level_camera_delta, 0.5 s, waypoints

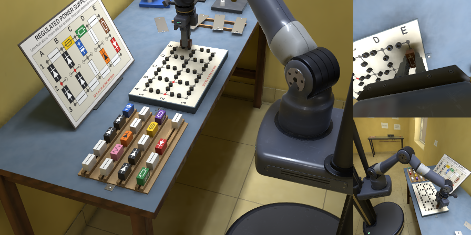R 0 870 1543, 1 100 0, 36 0 93, 19. Base. Camera 909, -3 62 78, 100 4 0

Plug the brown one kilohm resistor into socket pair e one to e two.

R500496500500500500510
